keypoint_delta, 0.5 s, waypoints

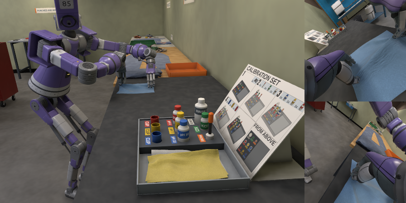R -232 438 1517, 0 100 0, -4 0 100, 0, tips 14 43 124, 22 49 125, 7 54 127, -13 47 121. L -34 457 1552, 0 100 -1, -4 1 100, 51, tips 15 -34 124, 21 -100 126, 4 -100 125, -12 -100 122. Base. Camera 480, -1 36 93, 100 3 0

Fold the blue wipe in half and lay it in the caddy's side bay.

R500500500t507540475i496476486m498484491r500500500 L497507499501501495500500504t500500501i500500500m500500500r500501500 B500500500
